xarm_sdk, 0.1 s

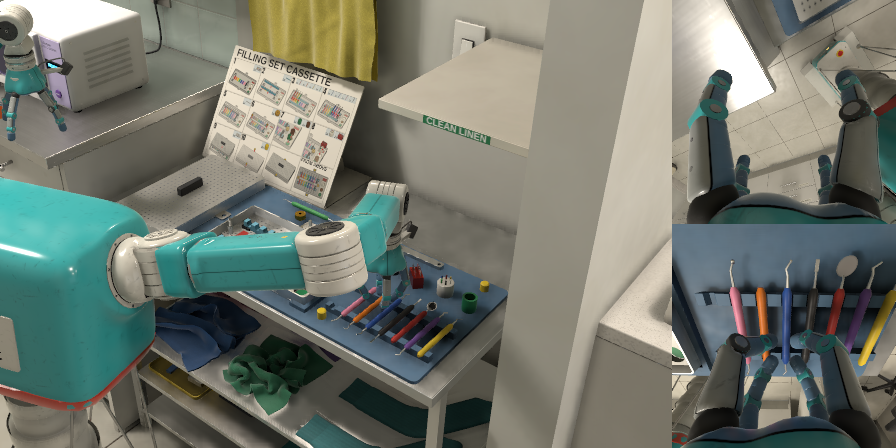R 329 -569 817, 0 1 -100, -89 -45 0, 23, tips 0 -18 123, 18 0 123, 0 18 123, -18 0 123. L 410 249 1010, 0 0 -100, 0 -100 0, 126, tips 0 73 123, 73 0 123, 0 -73 123, -73 0 123. Base. Camera -861 -922 1789, 78 29 -55, 35 -94 0
right.set_servo_cartesian([329.1, -568.5, 816.8, -180.0, 0.4, -63.2])
right.set_gripper_position(158)
right.move_thumb(0.0, -18.4, 122.9)
right.move_index(18.3, 0.0, 122.6)
right.move_middle(0.0, 18.4, 123.1)
right.move_ring(-18.3, 0.0, 123.0)
left.set_servo_cartesian([410.0, 249.1, 1009.6, -180.0, 0.0, 0.1])
left.set_gripper_position(850)
left.move_thumb(0.0, 72.7, 123.1)
left.move_index(72.8, 0.0, 123.1)
left.move_middle(0.0, -72.8, 123.1)
left.move_ring(-72.8, 0.0, 123.1)
base.move(0.0, 0.0, 0.0)

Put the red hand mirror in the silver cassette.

right.set_servo_cartesian([317.6, -608.6, 814.7, -180.2, 0.3, -63.1])
right.set_gripper_position(160)
right.move_thumb(0.0, -18.3, 123.1)
right.move_index(18.7, 0.0, 122.7)
right.move_middle(0.0, 18.1, 123.1)
right.move_ring(-18.6, 0.0, 123.2)
left.set_servo_cartesian([409.9, 249.0, 1010.1, -180.0, 0.0, 0.1])
